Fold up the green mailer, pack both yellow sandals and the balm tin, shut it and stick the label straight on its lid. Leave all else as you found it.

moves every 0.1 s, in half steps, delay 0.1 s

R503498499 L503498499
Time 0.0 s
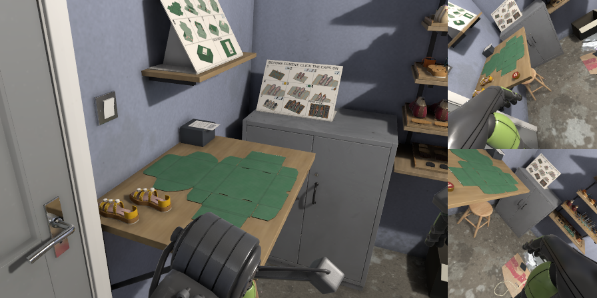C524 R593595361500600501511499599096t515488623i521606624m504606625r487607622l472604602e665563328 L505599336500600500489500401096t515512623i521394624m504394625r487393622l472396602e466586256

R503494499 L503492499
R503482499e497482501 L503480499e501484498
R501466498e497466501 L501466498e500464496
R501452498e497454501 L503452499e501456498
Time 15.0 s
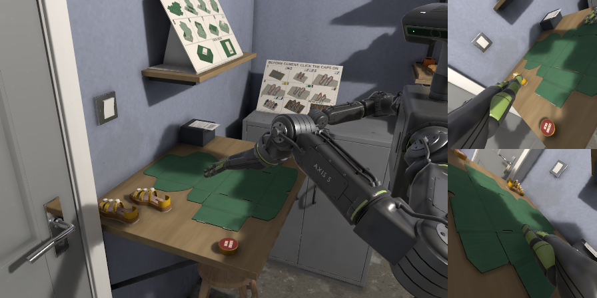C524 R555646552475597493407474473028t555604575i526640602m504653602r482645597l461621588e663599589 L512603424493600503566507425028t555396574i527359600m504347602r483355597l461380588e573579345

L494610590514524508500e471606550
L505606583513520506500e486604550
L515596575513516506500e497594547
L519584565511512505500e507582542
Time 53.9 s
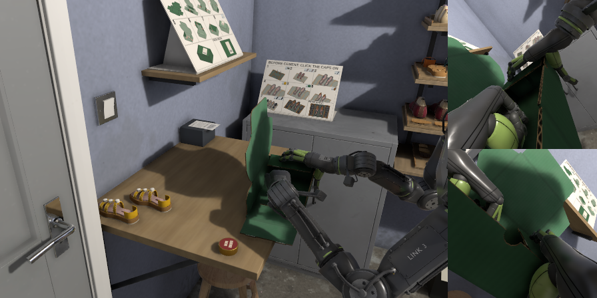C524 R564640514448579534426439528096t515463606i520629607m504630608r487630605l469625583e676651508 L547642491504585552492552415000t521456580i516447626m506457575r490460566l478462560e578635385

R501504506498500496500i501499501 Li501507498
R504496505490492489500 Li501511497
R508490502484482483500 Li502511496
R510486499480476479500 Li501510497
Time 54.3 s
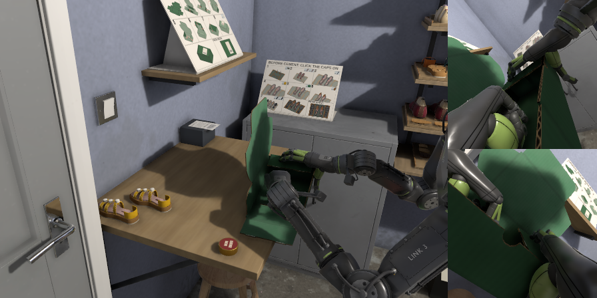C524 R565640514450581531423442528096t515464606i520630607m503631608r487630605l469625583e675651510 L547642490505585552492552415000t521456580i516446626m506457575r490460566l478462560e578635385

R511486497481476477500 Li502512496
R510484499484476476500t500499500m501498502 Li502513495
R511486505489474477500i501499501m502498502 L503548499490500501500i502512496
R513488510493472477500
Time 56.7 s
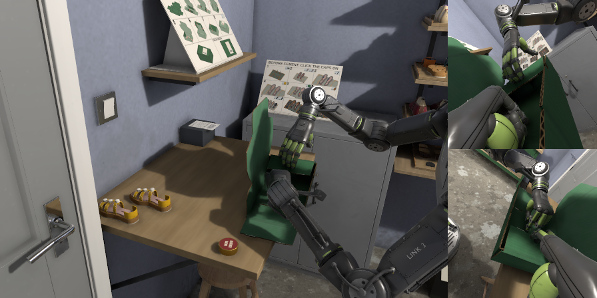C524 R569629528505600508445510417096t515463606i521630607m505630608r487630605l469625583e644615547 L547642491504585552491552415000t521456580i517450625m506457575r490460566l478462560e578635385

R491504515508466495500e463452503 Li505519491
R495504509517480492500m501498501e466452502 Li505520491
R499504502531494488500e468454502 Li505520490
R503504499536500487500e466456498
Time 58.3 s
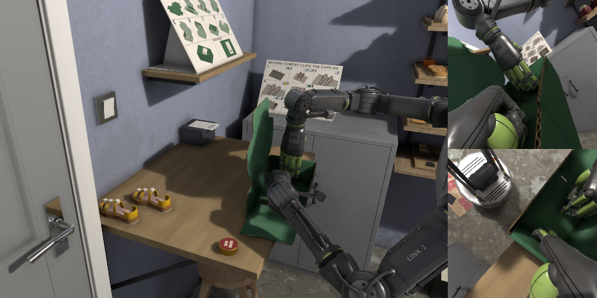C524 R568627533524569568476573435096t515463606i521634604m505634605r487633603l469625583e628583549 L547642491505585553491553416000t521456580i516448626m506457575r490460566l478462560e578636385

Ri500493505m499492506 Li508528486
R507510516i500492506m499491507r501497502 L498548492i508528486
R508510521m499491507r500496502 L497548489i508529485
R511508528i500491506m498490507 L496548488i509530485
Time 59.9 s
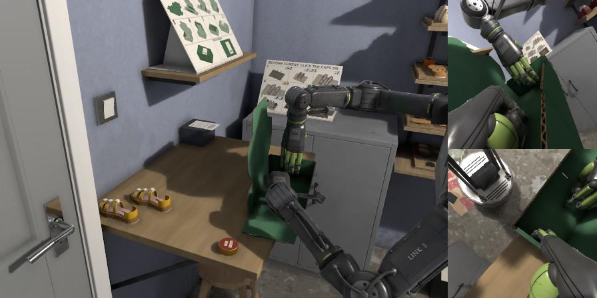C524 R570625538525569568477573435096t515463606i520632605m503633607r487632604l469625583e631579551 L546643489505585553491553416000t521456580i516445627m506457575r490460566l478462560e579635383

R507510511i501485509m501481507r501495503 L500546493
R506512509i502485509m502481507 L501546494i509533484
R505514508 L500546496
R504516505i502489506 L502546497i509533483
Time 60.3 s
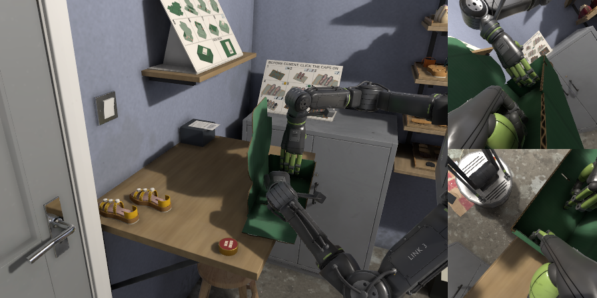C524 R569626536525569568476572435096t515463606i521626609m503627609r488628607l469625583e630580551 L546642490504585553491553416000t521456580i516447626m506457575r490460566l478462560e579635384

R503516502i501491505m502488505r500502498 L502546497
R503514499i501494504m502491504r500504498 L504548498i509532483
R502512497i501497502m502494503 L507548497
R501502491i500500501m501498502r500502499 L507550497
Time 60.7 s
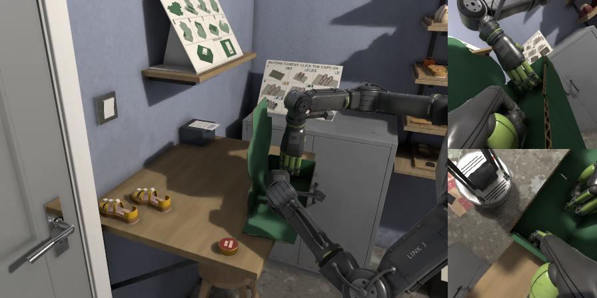C524 R569628534525568568476573436096t515463606i522621612m504620612r488630605l469625583e629581550 L546642491504585553491553416000t521456580i517451625m506457575r490460566l478462560e578635385

R500464488i500502499m501501501
R497424489i499506497m501504500e470444479 Li508526485
R500422496493500503500i499508495m500505498e484438488
R506444506484502507500i499507495m499508496
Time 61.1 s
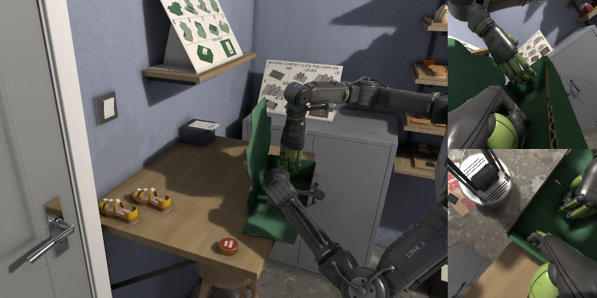C524 R568618532526568569476574437096t515463606i522624611m505622613r488631605l469625583e627575548 L546642492504585553492553415000t521456580i517454624m506457575r490460566l478462560e578635385

R510472513475504510500m499507496 Li508525486
R511492516468504513500m499505497
R511504516466504514500
R512504515466506514500 Li507525486
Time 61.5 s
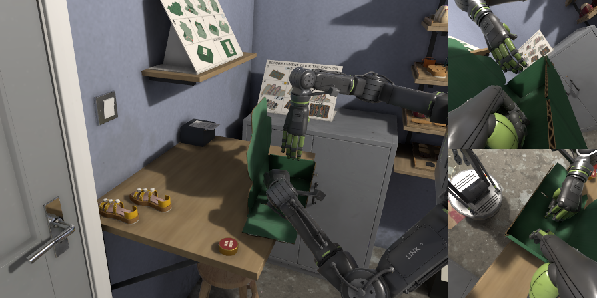C524 R570613534521582554469558424096t515463606i521630607m504630609r488631605l469625583e633573553 L546642491504585553492553415000t521456580i517453624m506457575r490460566l478462560e578635385

R512504515464506513500
R512506515466504514500
R511506516466504514500 Li507524487
R511506516465504516500
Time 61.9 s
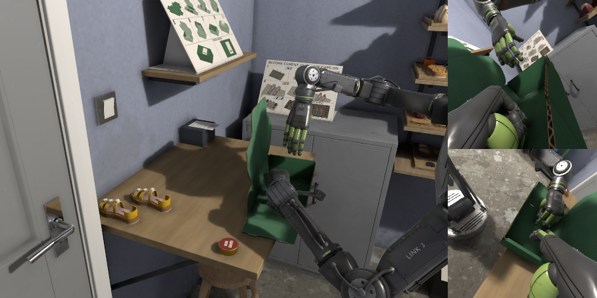C524 R572614536513594530461533414096t515463606i521630607m504630608r488631605l469625583e643578559 L546642491504585553492553415000t521456580i517452624m506457575r490460566l478462560e578635385

R510514513465504516500
R508524510466504514500
R505536508466502514500
R503542507465500516500 Li507524487
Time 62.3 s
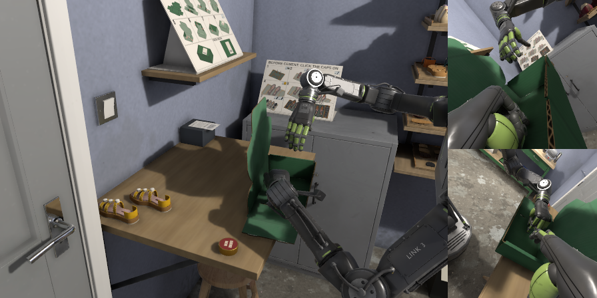C524 R573617537502600504457505410096t515463606i521630607m504630608r488631605l469625583e652585563 L546642491504585553492553415000t521456580i517452625m506457575r490460566l478462560e578635385

R501544506466500517500
R502542504469500516500 Li506523487
R502528504480500509500 Li506523488
hold
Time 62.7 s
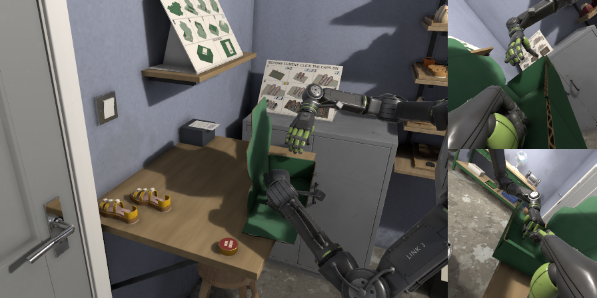C524 R573626537491598481458479412096t515463606i521630607m504630608r488631605l469625583e658595563 L546642491504585553492553415000t521456580i517452625m506457575r490460566l478462560e578635385

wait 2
R502502501
hold
R500502500 Li507525487
hold
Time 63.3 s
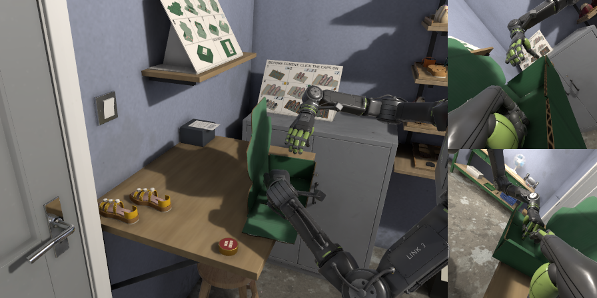C524 R573626537490598480458478412096t515463606i521630607m504630608r488631605l469625583e659596562 L546642491504585553492553415000t521456580i517451625m506457575r490460566l478462560e578635385

hold
R502502501
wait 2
Rt505503503i500501500m500501500
Rt534525511i502504498m500505500r499501499
Rt560557506i504509494m500512500r498503499l499500501
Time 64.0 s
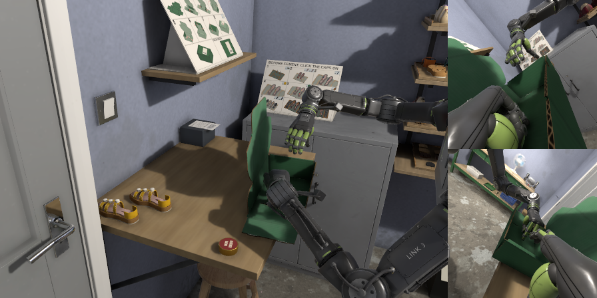C524 R572626537490598480458478412096t516464606i521630607m504630608r488631605l469625583e659596562 L546642491504585553492553415000t521456580i517452625m506457575r490460566l478462560e578635385

Rt563589487i505511492m500516498r497509497l495499501
Rt530604465i504507494m500518493r496509497l493498502
Rt487590460i502505496m501510495r496509495l492498501
Rt472554475i501502497
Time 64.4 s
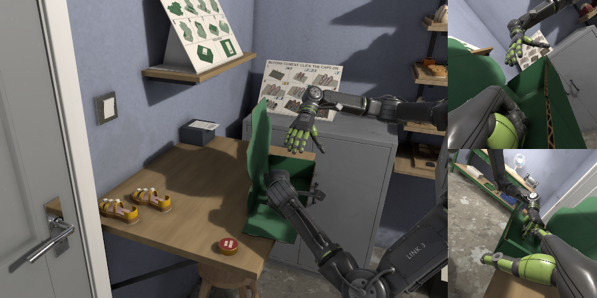C524 R572626537490598480458478412082t588547599i526641599m504648605r485639602l465624585e659596562 L546642491504585552492553415000t521456580i517452625m506457575r490460566l478462560e578635385

Rt478523490m500501499r499504497l498500500
Rt489508497
R500516504t493504499i500499500
R497542512499496502500t495502500i500499500
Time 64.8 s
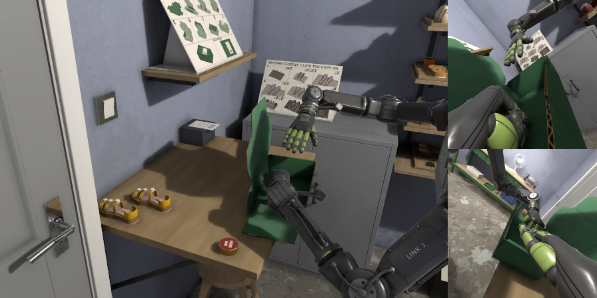C524 R572626537491598480458478412031t561601575i526641600m504653602r482645597l460623585e659596562 L546642491504585552492553415000t521456580i517452625m506457575r490460566l478462560e578635385

R498556515t497501500i500499500
R499548509i501504495 Li506524487
R501538503
R502536501i501506493
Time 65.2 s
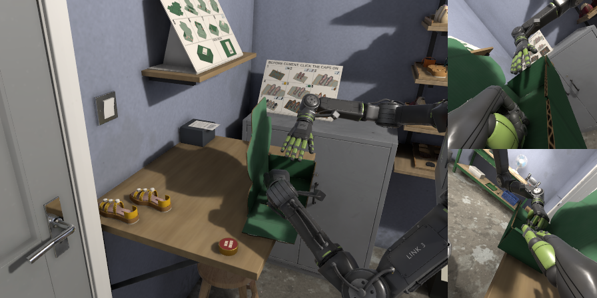C524 R572635539490597479460477411027t556603575i526638604m504653602r482645597l460623585e658600561 L546642491504585552492553415000t521456580i517452625m506457575r490460566l478462560e578635385

R502538501501500498500i500503495
R502544504r500499501l500499501
R503544502i500497503r500499501l500499501
R503540502i500496503r500497503 Li507525487
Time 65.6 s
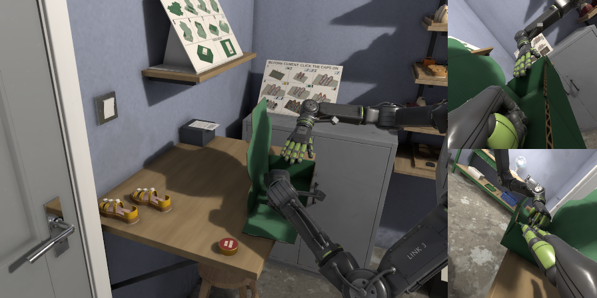C524 R571639539488597477461474412032t556604575i527647593m504653602r483647595l460625583e657602560 L546642491503585553492553415000t521456580i517451625m506457575r490460566l478462560e578635385

Ri500496504l500497503 Li507526486
Ri500495504m501500501l500496505
Rr499496504l499495505
R505530503i500494505m501498502r499497504l499496505 Li507526486
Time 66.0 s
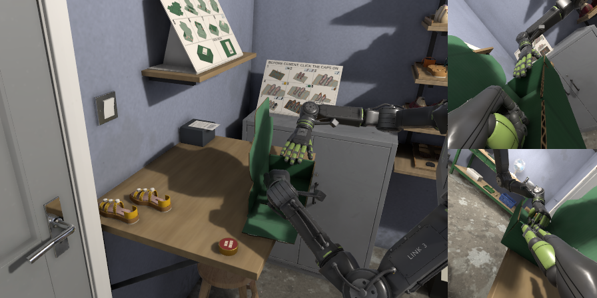C524 R571641538487596476461472412033t556604575i527648591m504655600r483647594l460626581e657603559 L546642491504585553492553415000t521456580i517451625m506457575r490460566l478462560e578635385

Rm500497503l499495506
R510506506506504490500i500496503m500497504l500493508 Li507527486
R517466510500510493500i500496504m500496505r499495506l500492509e508478510
R524444522495518497500i500497504m500496505r500494507l500493508
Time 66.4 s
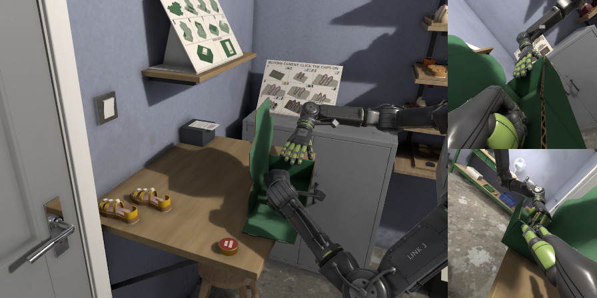C524 R572640539487596476460473412031t556604575i527643595m504655599r482648594l460626581e658603560 L546642491504585553492553415000t521456580i517451625m506457575r490460566l478462560e578635385

R529444537492526502500m500498502r500497503l500499501 L507550493i507526486
R533464549493530503500i500500502m500501499r500501499l500502498 Li507525485
R534480559492532505500i500501501l500503497 Li507525486
R529490564492532505500l500503497 Li506523487
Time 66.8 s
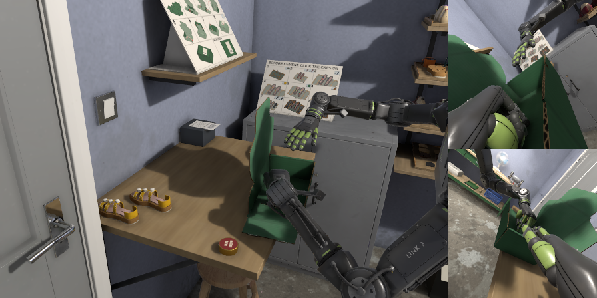C524 R577630546481595474446468422028t556604575i527640599m504652603r482643600l460620588e670599564 L546642492504585552492553415000t521456580i517454624m506457575r490460566l478462560e578635385

R518494563492530505500i500502498r501501499
R488496554495524504500i500502498
R445500544499514502500e432502496
R414502534500508500500 Li506524487
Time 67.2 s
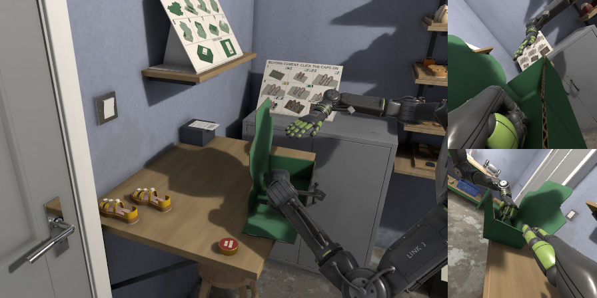C524 R580628559472593475432462437029t556604575i527643598m504654602r482645598l460623585e678598565 L546642491504585552492553415000t521456580i517452625m506457575r490460566l478462560e578635385

R406502531501506498500
R414502522502502501500
R425502503502492501500
R440506480502480501500
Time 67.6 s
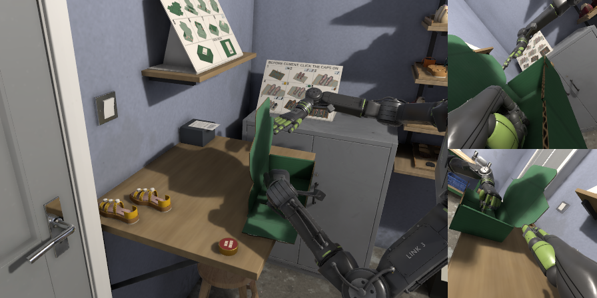C524 R561628565471593475429462440030t556604575i527644597m504654602r483645597l460623585e657598561 L546642491504585553492553415000t521456580i517452625m506457575r490460566l478462560e578635385

R451508458502472501500
R478506456502476501500
R515498464
R545494476
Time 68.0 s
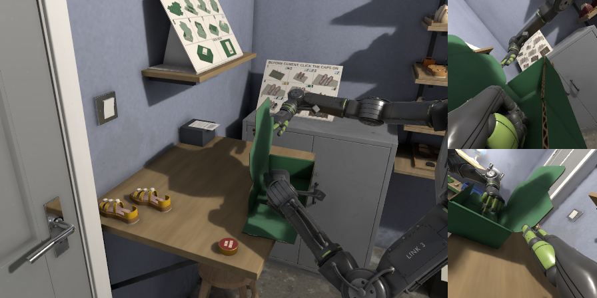C524 R550629558476593471440462429030t556604575i527643597m504654602r483645597l460623585e639594554 L546642491504585553492553415000t521456580i517452625m506457575r490460566l478462560e578635385

R553494479498504499500e563514524
R549498469498516499500
R546502460500526500500
R542502455500532500500
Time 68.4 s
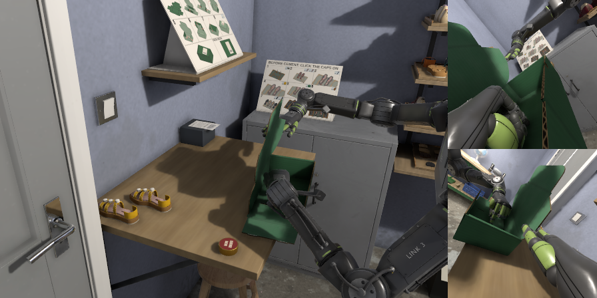C524 R559627553475593473437463432030t556604575i525643597m504654602r483645597l460623585e656598561 L546642491504585552492553415000t521456580i517452625m506457575r490460566l478462560e578635385

R535502451500534500500i504500499
R527504448500534500500i505501498
R521506447500534500500i505502498
R513504449500534500500i506501499
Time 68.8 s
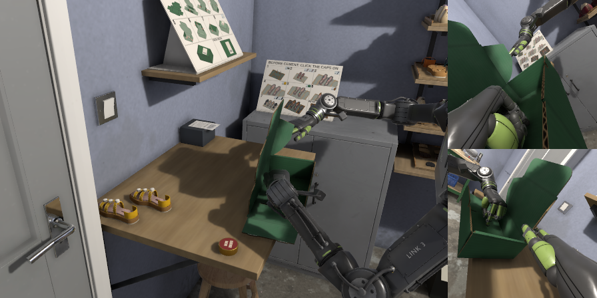C524 R567627544469593481421463451029t556604575i521642598m504654602r483645597l460623585e675598565 L546642491504585552491552415000t521456580i517452625m506457575r490460566l478462560e578635385

R506502452500532500500i507501499
R502500454502532501500i508501499
R499500455503532499500i509501499
R493498458503532499500i509500500
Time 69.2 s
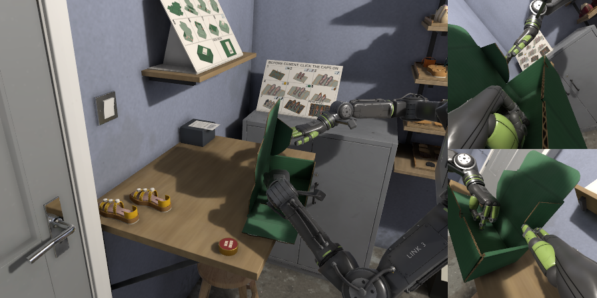C524 R568627534465593489411463474030t556604575i522643597m504653602r483645597l460623585e682594566 L546642491504585552492553415000t521456580i517452625m506457575r490460566l478462560e578635385

R486498461502534501500i509500499
R480496464502534501500m502500499
R477494472503532499500i505500499e427540481
R503496507503514499500i503500500m503501498e476506497 L506540494
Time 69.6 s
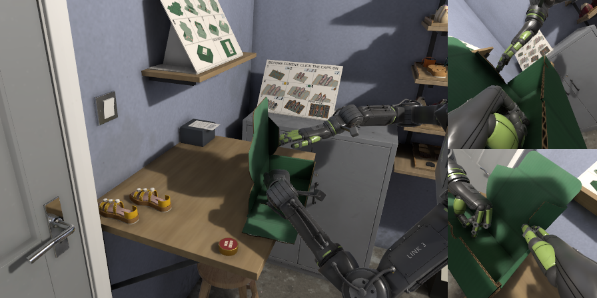C524 R566627526463593498407463497029t556604575i531643596m503653603r483645597l460623585e676601564 L546642491504585552492553415000t521456580i517452625m506457575r490460566l478462560e578635385

R535500550502490501500i503500501 L506524494
R545500579500476500500i498500501 L506510494
R535498585500472500500i497500500m499500501 L507498493
R519494580500472500500i494500500m499500501 L499484478493494500500i505519488
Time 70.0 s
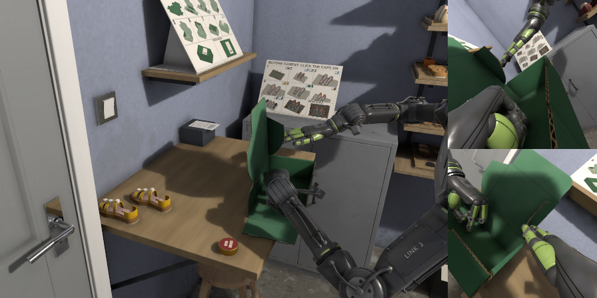C524 R571626533463593498407463495030t556604575i534643597m506654601r483645597l460623585e684595565 L546641491504586550492551414000t521456580i518458622m506457575r490460566l478462560e577635385

R511494575500472500500i495501499 L485464456496484500500i504514491
R511492566499474502500 L477448441500478500500i499495503
R538484526500476500500i498500500 L470452430502478501500i498492505
R566476484500476496500 L461462422506482501500i497487506
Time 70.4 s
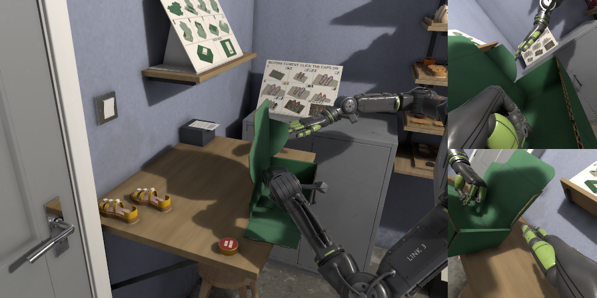C524 R573625549464593491410463477030t556604575i528644596m505654602r483645597l460623585e690588566 L543635483500588548501548412000t521458581i520467618m506457575r490460566l478462560e576633378

R579472464501476494500 L452476417513488501500i499493503
R572472460500478496500 L446488413518492502500i499496502
R539482449499482497500 L439496411518496502500i499496502
R501492437498488499500 L444498419518496502500
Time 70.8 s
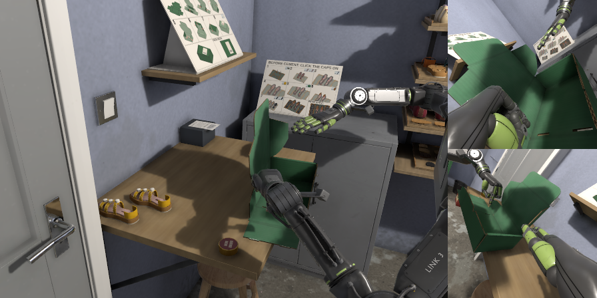C524 R587619543469594487414466462030t556604575i527643597m505654602r483645597l460623585e700583565 L532629465494583556509556418000t521456580i518455623m506457575r490460566l478462560e579630364

R476498429499490502500 L467500451
R466498425498490503500e425530511 L491500485
R464498424497492505500e418526508
R468498429497492505500
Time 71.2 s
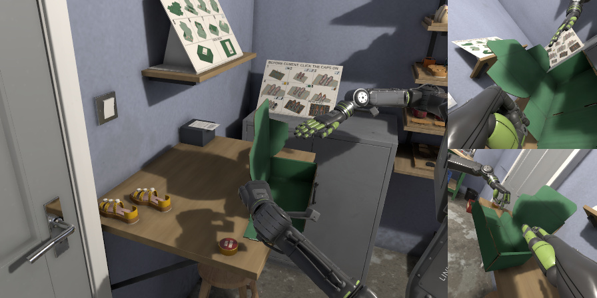C524 R583617528470594483418465455030t556604575i527643597m505654602r483645597l460623585e693586566 L524628454492578563510563423000t521456580i517452624m506457575r490460566l478462560e582630358

R482498456
R495498485
R503500499499500502500
R505502503
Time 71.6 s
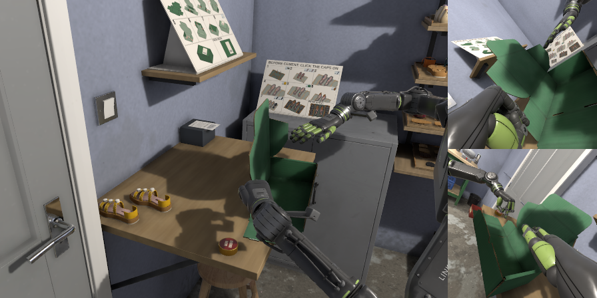C524 R578617517468593481420463452030t556604575i527643597m505654602r483645597l460623585e684588567 L524628454493578562510563423000t521456580i517452624m506457575r490460566l478462560e582630358

hold
hold
L503500502502500501500
R505500503
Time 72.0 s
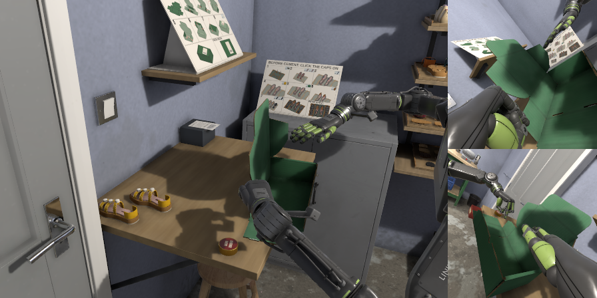C524 R578617517468593481420463452030t556604575i527643597m505654602r483645597l460623585e685588567 L524628454493578562510563423000t521456580i517452624m506457575r490460566l478462560e582630358

hold
hold
hold
Rt500499501i498496504m500499501
Rt502491506i493477521m499479516r500491508l500498502
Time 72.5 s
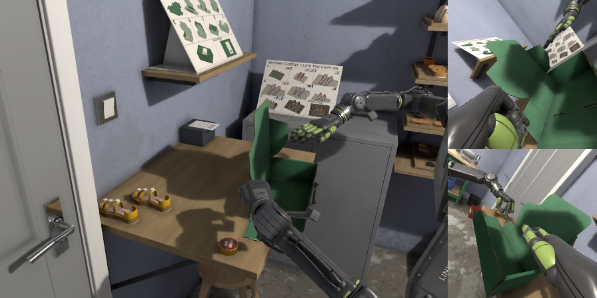C524 R578617517468593481420463452030t556604575i527643597m505654602r483645597l460623585e685588567 L524628454492577563509563423000t521456580i517452624m506457575r490460566l478462560e583630358

Rt497478512i489444531m499426521r502455523l502481514
Rt487465512i492417524m501397488r505411507l510438515
Rt474456504i497428509m502415457r507407464l517420485
Rt472462496i500459499m503460452r505440451l514438462
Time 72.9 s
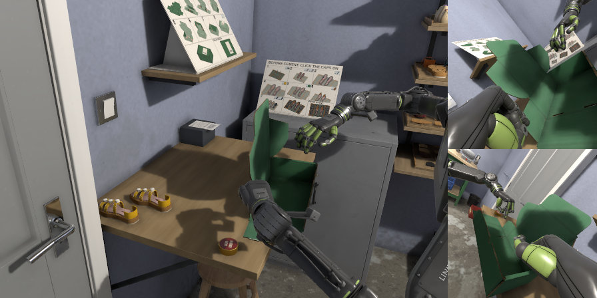C524 R578617517468593481420463452000t548578587i516578629m504564613r486578617l466583604e685588567 L524628454492577563509563423000t521456580i517452624m506457575r490460566l478462560e583630358

Rt480475494r503481463l510475460
Rt490489495i500496499m500499492l504497481
Rt495495497i500497499r500500494l501500494
R491502488t497497498i500498500m500500499r500501495
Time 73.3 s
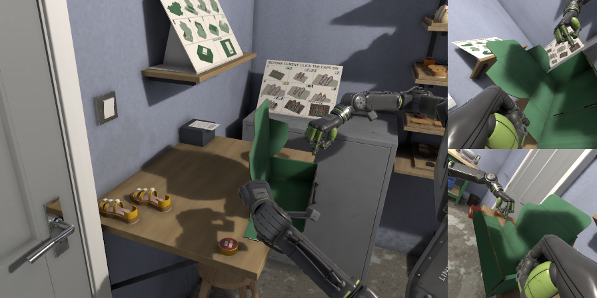C524 R578617517468593481420463452000t524547581i516552626m506544575r490540571l478539561e685588567 L524628455492577563509563423000t521456580i517452624m506457575r490460566l478462560e583630358

R466506463i501497499
R447510444 L503500499
R443510437
R443516444
